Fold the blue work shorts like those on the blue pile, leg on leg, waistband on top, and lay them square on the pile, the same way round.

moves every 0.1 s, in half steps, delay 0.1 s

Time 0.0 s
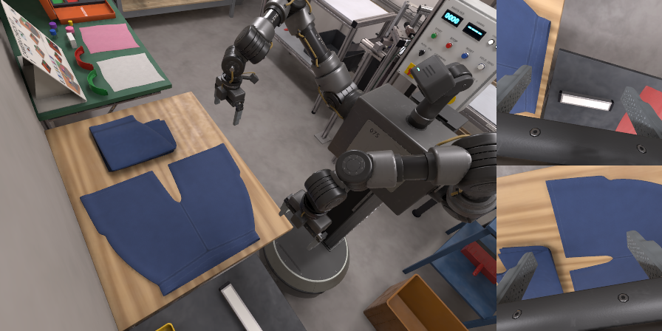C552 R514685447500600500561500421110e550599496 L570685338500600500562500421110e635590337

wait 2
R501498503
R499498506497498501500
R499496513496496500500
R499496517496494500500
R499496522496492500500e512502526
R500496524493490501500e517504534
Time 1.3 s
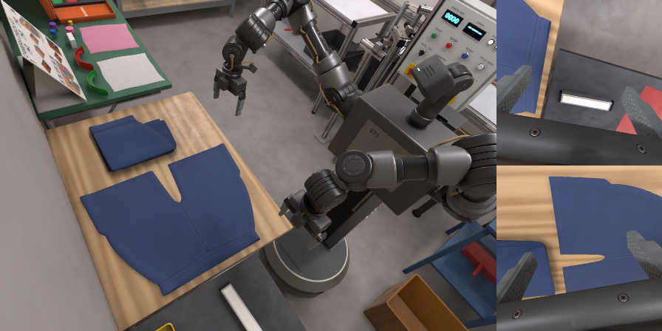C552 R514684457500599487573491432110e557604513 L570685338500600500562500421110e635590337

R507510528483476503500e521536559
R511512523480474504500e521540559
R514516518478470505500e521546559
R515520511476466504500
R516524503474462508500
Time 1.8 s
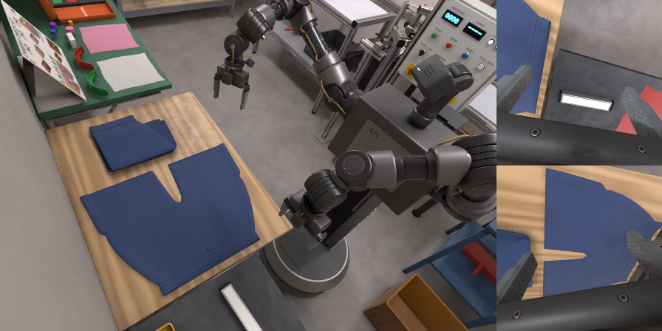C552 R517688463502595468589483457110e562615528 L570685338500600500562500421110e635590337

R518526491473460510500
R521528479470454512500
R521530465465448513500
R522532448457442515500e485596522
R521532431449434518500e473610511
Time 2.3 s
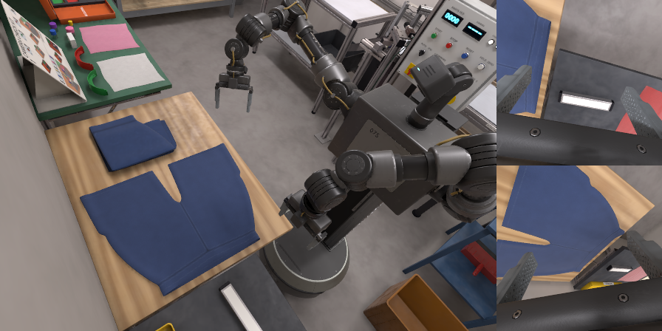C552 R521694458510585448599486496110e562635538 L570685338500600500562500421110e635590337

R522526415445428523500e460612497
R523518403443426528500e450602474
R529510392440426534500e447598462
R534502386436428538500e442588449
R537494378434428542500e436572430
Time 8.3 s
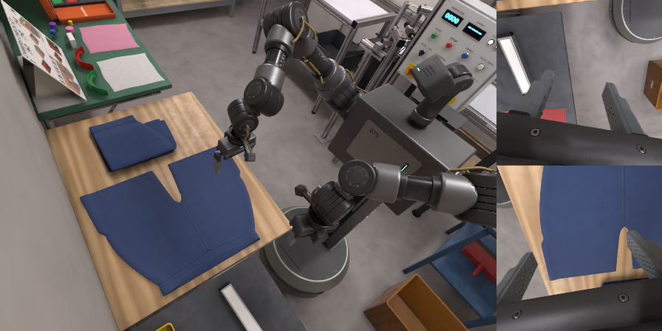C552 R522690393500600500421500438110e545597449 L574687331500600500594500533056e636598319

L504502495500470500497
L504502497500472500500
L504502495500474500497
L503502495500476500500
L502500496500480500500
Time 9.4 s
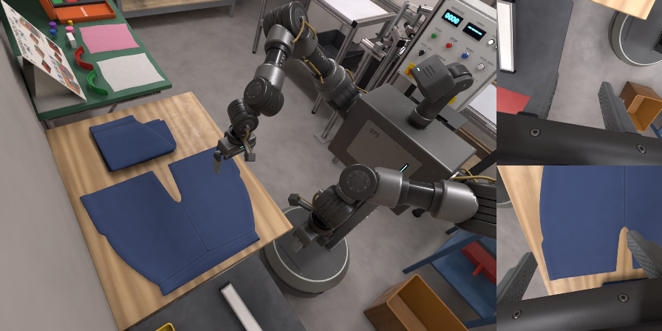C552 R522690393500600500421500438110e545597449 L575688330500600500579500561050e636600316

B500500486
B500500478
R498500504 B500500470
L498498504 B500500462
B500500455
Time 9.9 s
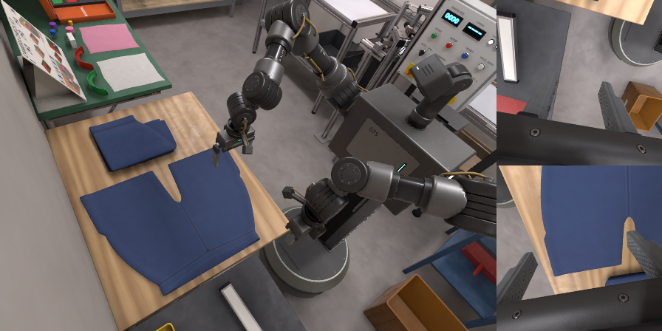C552 R520690404500600500417500444110e548597460 L569688337500600501583500555050e627600320

R501500503 B500500449
R501500503 B500500443
B500500438
L499500502 B500500432
B500500427
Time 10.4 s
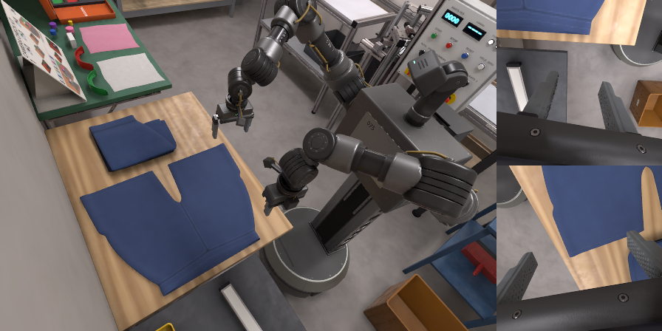C552 R520690435500600500407500462110e559597486 L553688359500600500593500537050e606600332

R501500503 B500500423
B500500419
B500500417
B500500415
B500500414
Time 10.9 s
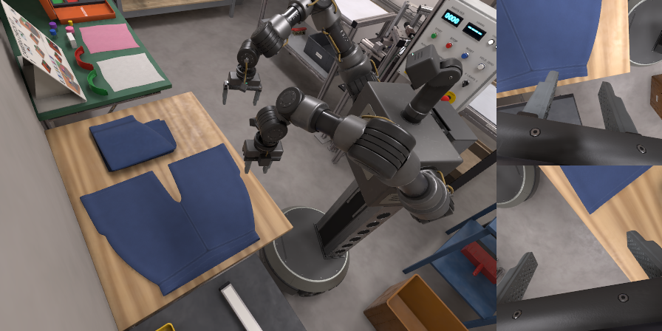C552 R529690478500600500400500490110e582597515 L540688396500600500600500509050e582600354

B500500412
R502498501500502500500 B500500411
B500500412
B500500415
R501500498 B500500416
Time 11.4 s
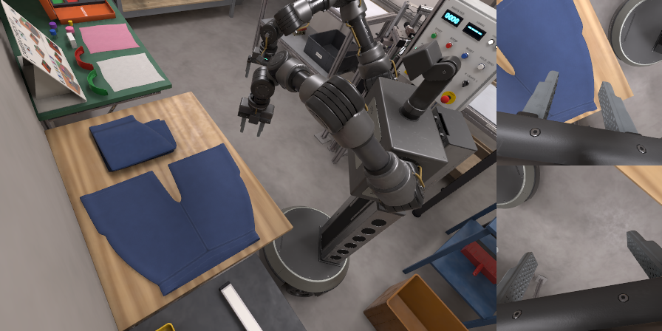C552 R554690519500600500403500523110e615597539 L538688438500600500598500478050e565600385

B500500419
B500500424
B500500427
R499498497 B500500431
B500500436
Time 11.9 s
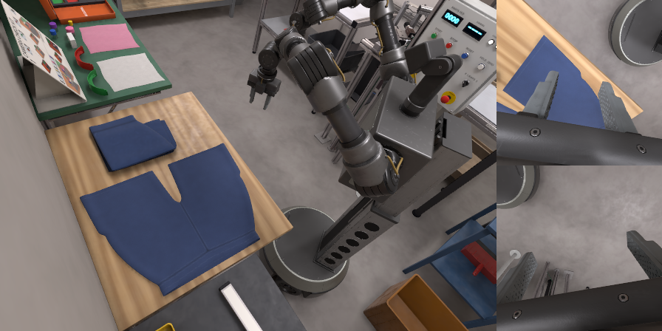C552 R588690550500600500414500551110e649597549 L548688477500600500586500449050e559600415

B500500443
B500500449
L499500497 B500500456
L499500497 B500500463
R498500499500498500500 B500500471
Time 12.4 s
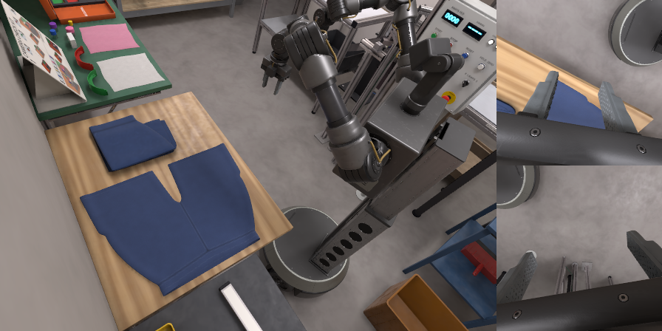C552 R610690562500600500424500564110e671597551 L559688497500600500577500436050e559600435

R496500498 B500500478
L499500497 B500500485
R497500496 L497500496
B505500498
B516500501
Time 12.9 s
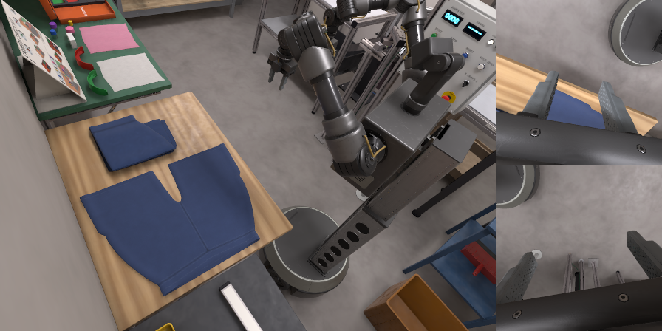C552 R618690565500600500427500568110e677597551 L563688503500600500573500431050e559600440

B530500501
B542500501
R491506509 L491506509498498499500 B552500501
B560500501
B563500501
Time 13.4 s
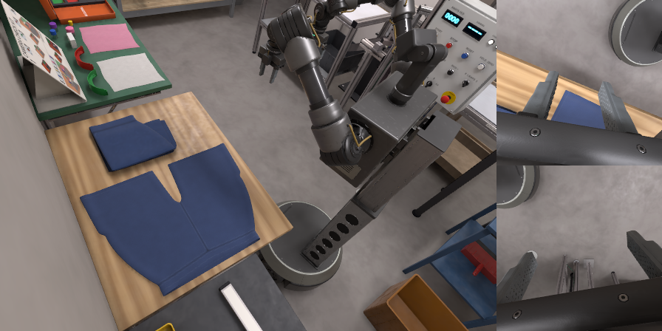C552 R601690581500600500427500568110e660597567 L546688519500600500573500432050e543600456

B563500501
B561500501
B554500501
B545500501
B534500501
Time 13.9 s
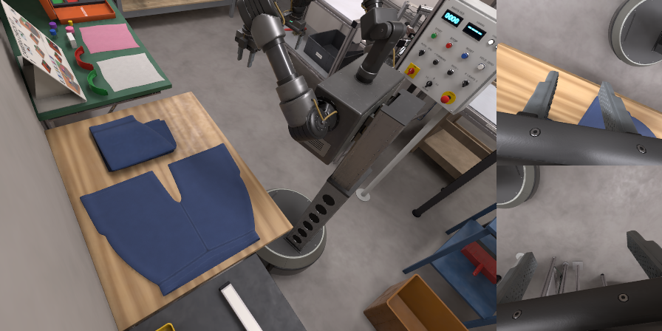C552 R578691601500600500427500568110e638597587 L524688539500600500574499432050e521600476

B520500500
hold
hold
hold
hold
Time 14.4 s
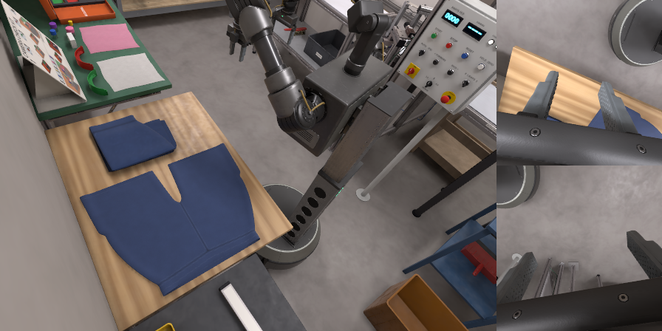C552 R575690603500600500427500568110e634597590 L521687541500600500574500432050e518600479

hold
hold
B501500503
B503500508
B505500516
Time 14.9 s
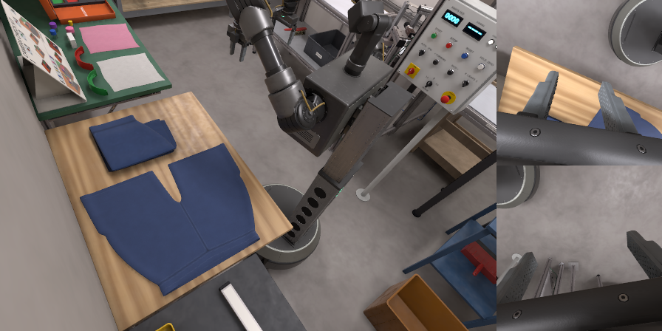C552 R574690604500600500426500568110e633597590 L520688541500600500574500433050e517600478

B508500524
L496502500 B511500532
R494500499 B513500538
L496500498 B515501545
B517501551
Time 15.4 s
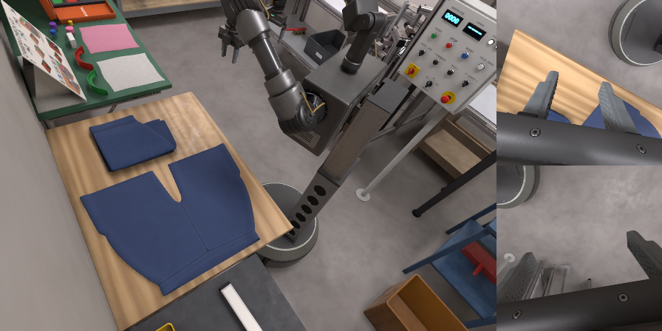C552 R555690601500600500420500560110e613597594 L508688533500600500580500441050e512600469

B519501557
B521501561
R498500499 L499500497 B523502568
B524502571
B526502575
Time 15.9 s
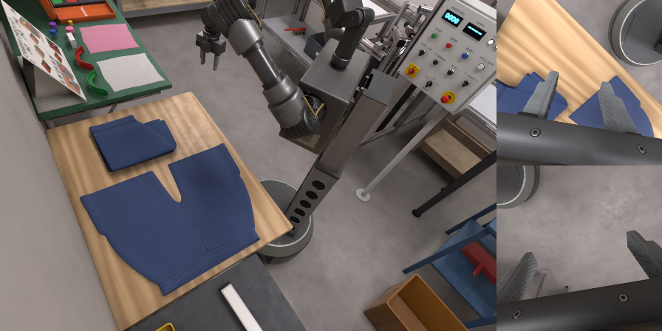C552 R513690585500600500407500538110e574597593 L485688508500600500593500463050e504600448

B527502578
R501500498 B528502582
B529502584
B530502586
B530503587
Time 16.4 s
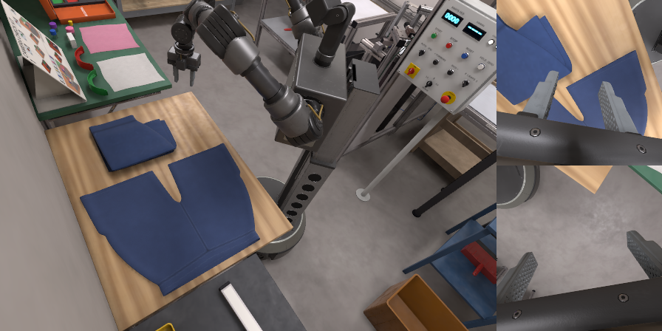C552 R470690554500600500400500509110e526597580 L466688472500600500600500491050e502600420

B530503589
L502500496 B530503587
R502498496 B529503584
B529503583
B528503581
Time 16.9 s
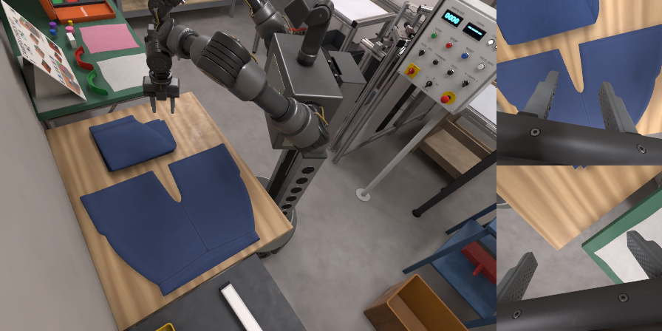C552 R436690508500600500403500477110e481597550 L458688428500600500597500524050e509600391

B527502578
B526502575
B525502573
B523502568
B521502563
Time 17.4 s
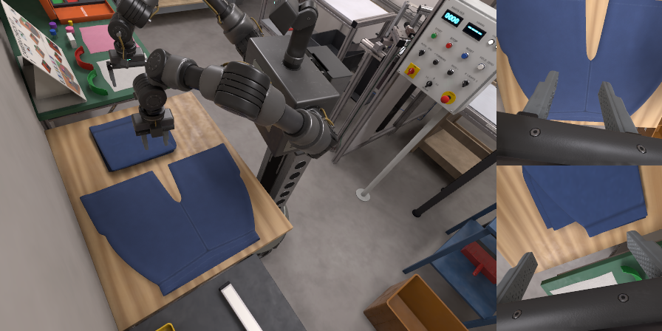C552 R421690466500600500411500454110e451597514 L462688395500600500588500547050e521600369

R501498503 L501498503 B519502557
B517502550
B516501545
R501500503 B513501539
R501500503 L499500502 B511501533
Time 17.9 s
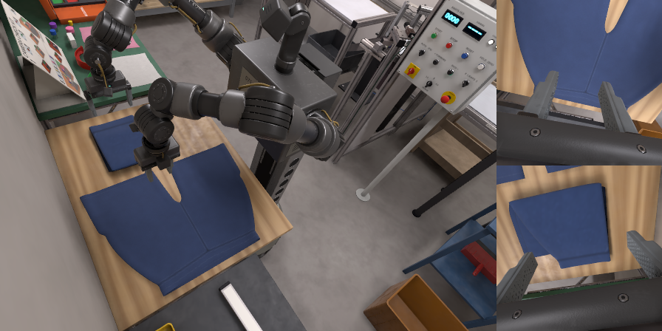C552 R416690433500600500422500438110e438597488 L470688370500600500578500563050e532600357

B508501526
B506501518
R500498504 B503501511
L498498504
R500500504
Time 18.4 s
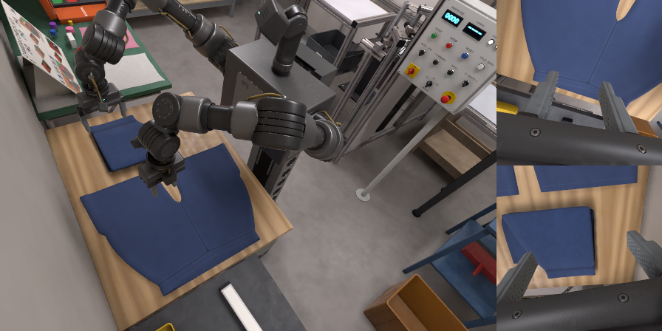C552 R416690421500600500426500432110e435597479 L474688362500600500573500568050e536600354

hold
R500500500 L502500501
hold
hold
hold
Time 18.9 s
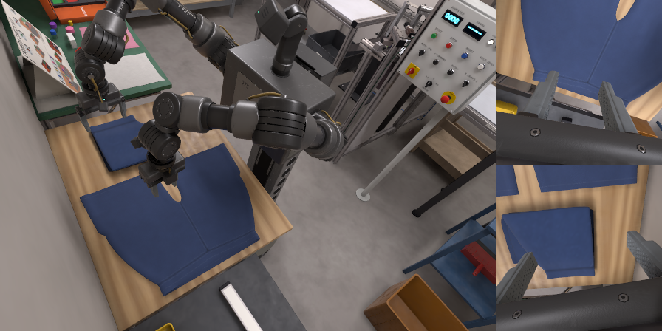C552 R416690421500600500427500432110e435597479 L474688362500600500573500568050e536600354

hold
R496512494496506498497e485518504 L502512492 B500500500
R493524488494510499500e470536508 L502524481500502500500
R489534481490514498493e460548510 L502534472
R488536479490516498492e459550512 L501538470500502500500
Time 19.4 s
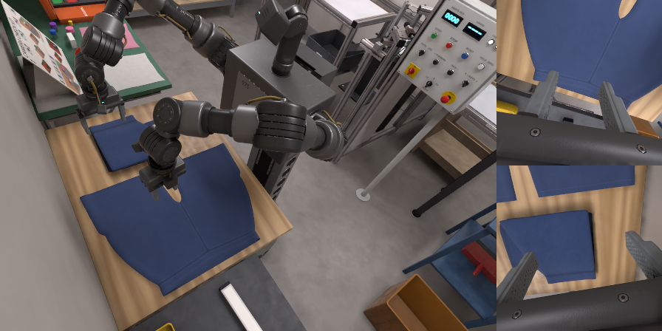C552 R415694419501600496423498437103e430603480 L475692359500600500574500567050e536602352

R487538481488518497500e460554510 L504540469500502500500
R490540480488518497495e462558511 L506542468500504500500
R488542479486520496500e462562511 L504544464500504500500
R485546475486520496495e464564510 L505548460500504500500
R483550474486522496500e472558509 L503550460
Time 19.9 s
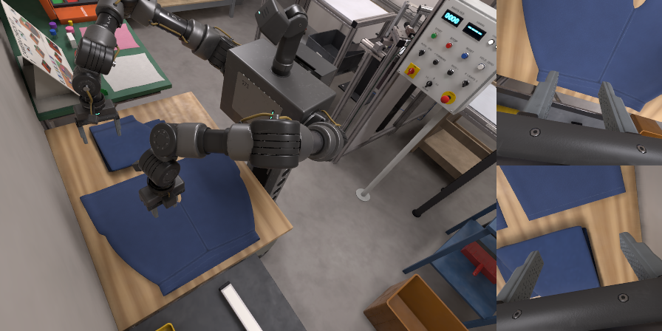C552 R411706413503599484412495452089e420618483 L476704349500600500576500565050e535609346

R484552473486522496494 L504552458499504502500e498546466
R484550473484524497500 L504552458e498548466
R482550472484524497494 L505552456500504500500e498550466
R482552472485524495500 L505554456500504500500e498550471
R482552472485524495495 L504554458500504500500e499556469
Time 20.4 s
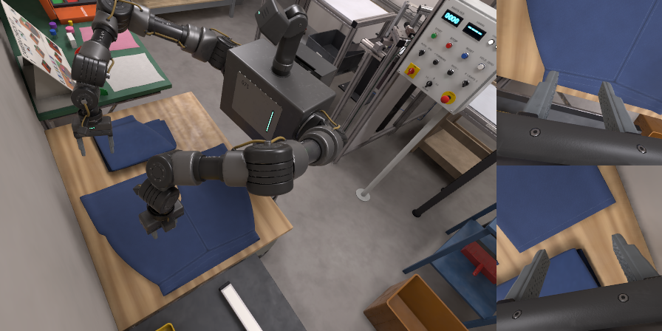C552 R407719405502596471404494473072e415630483 L476718338500600500578500563050e534621338

R482552472484524497500 L505554456498504499500e501552474
R482550472484524497494 L505554456498504499500e500554476
R482550472484522497500 L505554456500504500500e500548480
R481550474484522497495 L504552458499504502500e500546482
R483548474485522495500 L503550460499504502500e501544485
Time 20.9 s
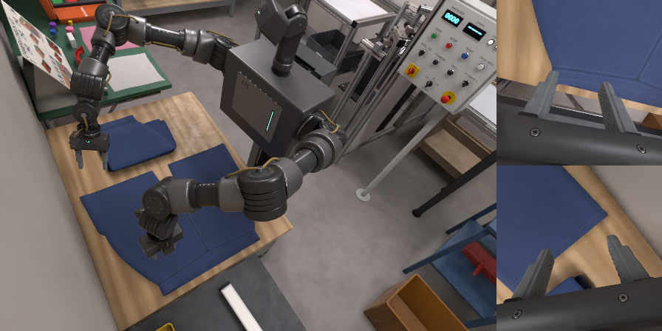C552 R403731399498592460401494491061e412643484 L477730328500600500580500560050e534634332

R482546476486522496496 L504548462e501552483
R484542477486520496500 L504546464500502500500e499548488
R486540478487518499496 L505544465500504500500e496538494
R487538481487518499500 L505540467e498536495
R487536481488516497497 L503536470e498538495
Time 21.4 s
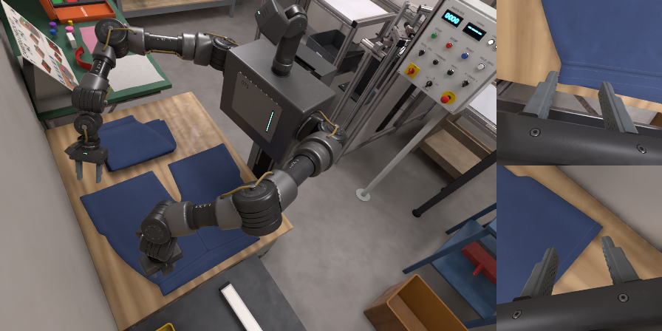C552 R398743393493586450401498511050e411654483 L478742318500600500582500558050e534645330

R488532483490516498500 L504534473500502500500
R490526484492514498500 L502530477
R493518490494508499500 L502518486
hold
L500500500
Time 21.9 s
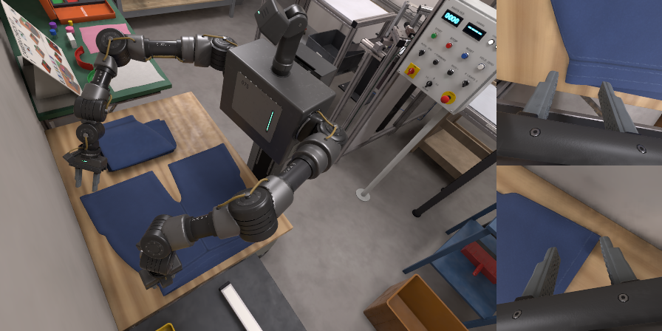C552 R396748390490584446402500518050e411660482 L479748314500600500582500557050e533651329

hold
L500500500
R499502497 L500502500
R496506494 L503508499
R495512491 L503516499
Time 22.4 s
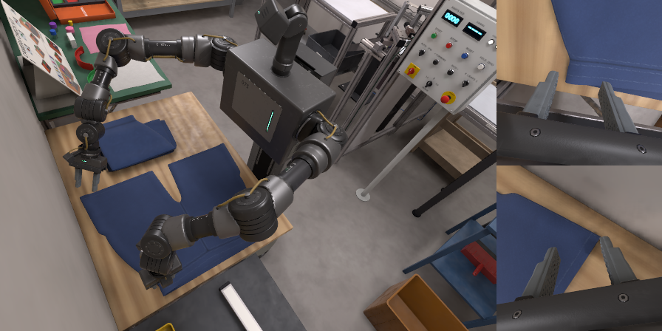C552 R396748389490584446402500518050e411660482 L479749314500600500582500557050e533651330

R493514490 L503520499497502501500
R493518490 L501520498
R493520490 L503520499
R495520491 L503524499
R494520493 L502526501
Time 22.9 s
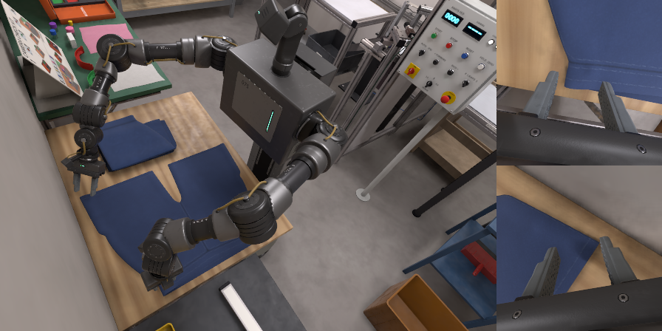C552 R394753387490584446402500518050e412664478 L480754314500600499583500556050e533655329

R496522494 L500526500e496526498
R497524496 L500524500e502528501
R500522500 L500524500e499526502
R499520502 L500520500e497522501
R500518500 L500518500e496516503
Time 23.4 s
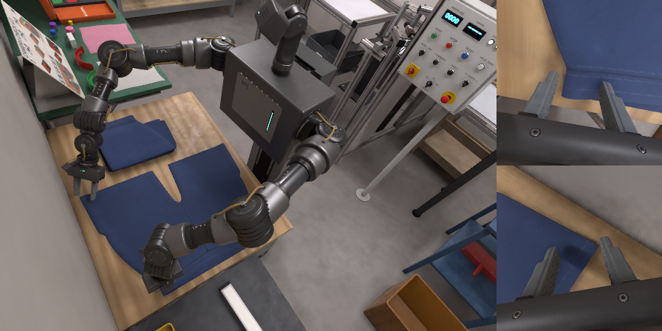C552 R394758386490584446402500518050e413668476 L479760314500600499583501556050e532661330

R500518500 L502518501
R500512500 L500512500
hold
hold
hold
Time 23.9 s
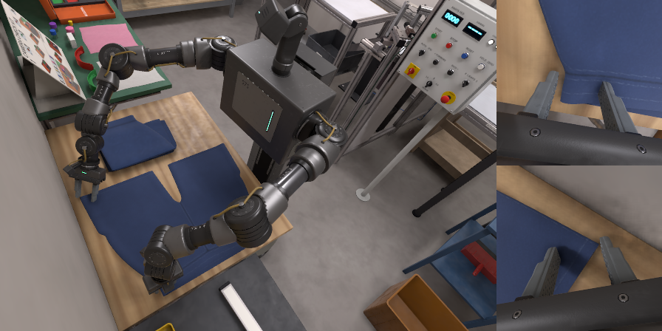C552 R394761386490584446402500518050e413670476 L479762314500600499583501556050e532662330

R500502500500500500495 L500504500500500500495
hold
hold
hold
R500502500502500501494 L500504500500500500494
hold
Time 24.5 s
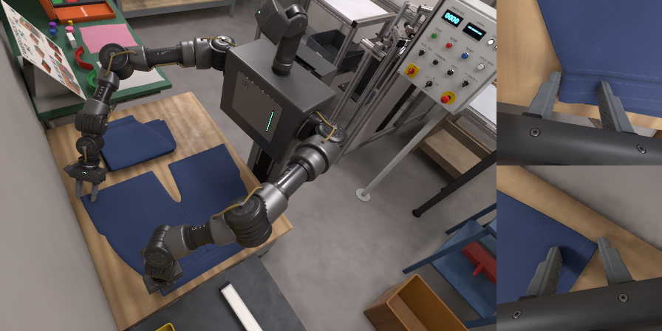C552 R394761386490584446402500518039e413670476 L480762314500600500583500556039e532662330

R498502499
hold
R498502499500500500495 L499504497500500500495
hold
hold
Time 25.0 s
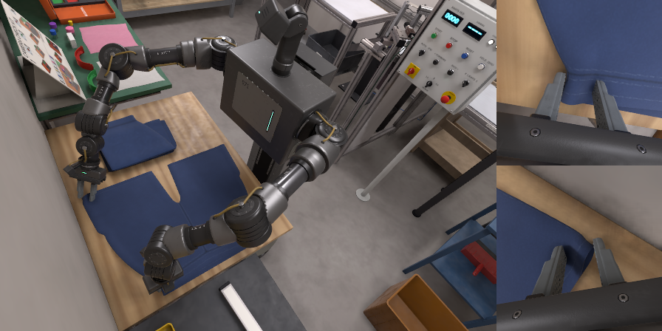C552 R394761386490584446402500518035e413670476 L480762314500600500583500556035e532663331

L500504500
R498502499500500500495 L500504500499500502495
hold
hold
hold
